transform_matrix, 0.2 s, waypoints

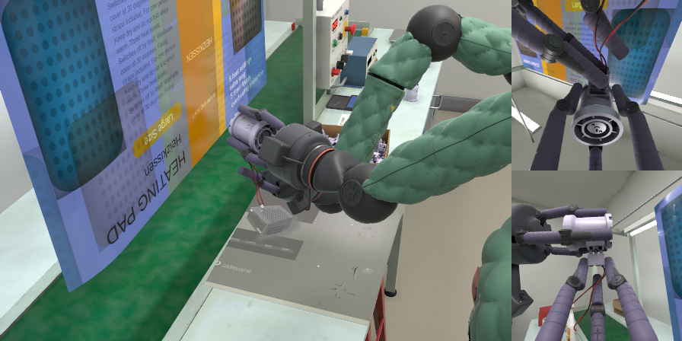R 562 201 473, 38 67 64, 60 -70 38, 25. L 568 196 530, 88 -48 1, 41 75 -51, 48. Camera 259 896 937, 33 -78 -54, -93 -36 -5
right matrix: -0.701 0.603 0.380 0.562 -0.239 -0.701 0.672 0.201 0.672 0.381 0.635 0.473; gripper: 0.025
left matrix: -0.239 0.415 0.878 0.568 -0.454 0.751 -0.479 0.196 -0.858 -0.513 0.009 0.530; gripper: 0.048

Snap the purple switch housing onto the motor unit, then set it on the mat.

right matrix: -0.699 0.607 0.377 0.562 -0.239 -0.696 0.677 0.201 0.674 0.384 0.632 0.476; gripper: 0.000
left matrix: -0.238 0.415 0.878 0.568 -0.454 0.751 -0.479 0.196 -0.858 -0.513 0.009 0.530; gripper: 0.038
